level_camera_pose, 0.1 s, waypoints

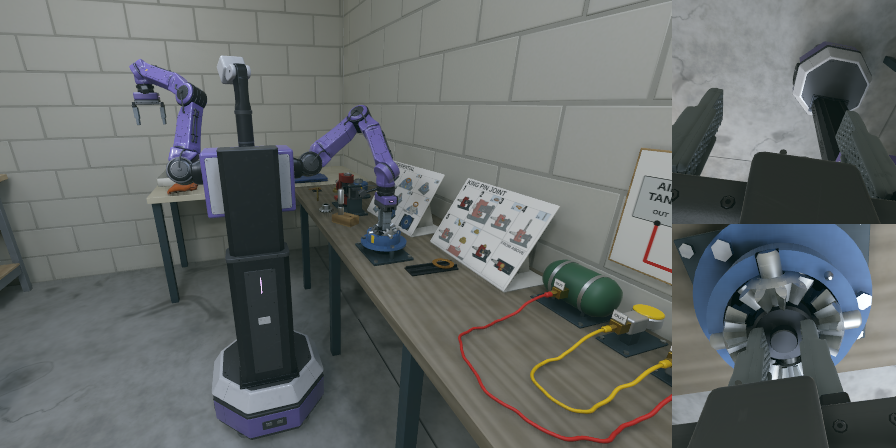R 181 442 1204, 0 100 0, 30 0 -96, 27. L -825 73 1565, 0 100 0, 96 0 27, 94. Base. Camera 556, 0 34 94, 100 1 0
R545610551500600500530500404027 L294518641500600500596500527094 B500500500

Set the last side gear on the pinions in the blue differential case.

R545609551500600500529501404027
